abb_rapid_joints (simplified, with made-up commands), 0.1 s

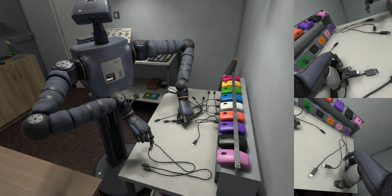R joints 77 40 -97 131 -144 79 -97, 433 -70 81, 0 0 -100, 97 25 0, 50, tips 15 2 124, 15 91 125, 6 43 74, -10 40 66, -21 39 59. L joints 78 73 -117 125 -150 27 -115, 410 217 -1, -5 -21 -98, -92 39 -4, 11, tips 17 -29 106, 17 -66 108, 6 -43 74, -10 -40 66, -21 -39 59. Torso joints 688. Base. Camera 947 -410 672, -69 51 -51, 63 77 -8
T_ROB_R: MoveAbsJ [77.2,39.6,-96.6,130.9,-144.2,79.3,-96.6], v10, fine, tool0;
T_ROB_R: g_MoveTo 49.8;
T_ROB_R: Set_thumb [15.2,2.3,124.4];
T_ROB_R: Set_index [15.4,90.8,125.1];
T_ROB_R: Set_middle [6.0,43.4,74.4];
T_ROB_R: Set_ring [-10.1,40.3,66.2];
T_ROB_R: Set_little [-21.0,38.8,59.3];
T_ROB_L: MoveAbsJ [78.4,73.0,-117.0,125.3,-149.7,27.2,-114.8], v10, fine, tool0;
T_ROB_L: g_MoveTo 11.2;
T_ROB_L: Set_thumb [17.4,-28.6,106.0];
T_ROB_L: Set_index [17.4,-66.1,108.1];
T_ROB_L: Set_middle [6.0,-43.4,74.1];
T_ROB_L: Set_ring [-9.8,-39.9,66.1];
T_ROB_L: Set_little [-21.2,-39.5,59.4];
Set_torso [687.6];
Set_base [0.0,0.0,0.0];

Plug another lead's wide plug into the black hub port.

T_ROB_R: MoveAbsJ [77.0,39.6,-96.8,130.7,-144.5,79.1,-96.6], v10, fine, tool0;
T_ROB_R: g_MoveTo 49.9;
T_ROB_R: Set_thumb [15.0,2.6,124.5];
T_ROB_R: Set_index [15.5,90.4,125.1];
T_ROB_R: Set_middle [6.0,43.4,74.5];
T_ROB_R: Set_ring [-10.2,40.4,66.8];
T_ROB_R: Set_little [-20.7,38.8,59.4];
T_ROB_L: MoveAbsJ [76.5,71.5,-114.6,123.7,-148.6,27.5,-115.5], v100, fine, tool0;
T_ROB_L: g_MoveTo 11.5;
T_ROB_L: Set_thumb [17.3,-27.7,106.0];
T_ROB_L: Set_index [17.3,-65.8,108.0];
T_ROB_L: Set_middle [6.1,-42.9,74.2];
T_ROB_L: Set_ring [-9.9,-39.9,66.1];
T_ROB_L: Set_little [-20.9,-39.5,59.4];
Set_torso [689.4];
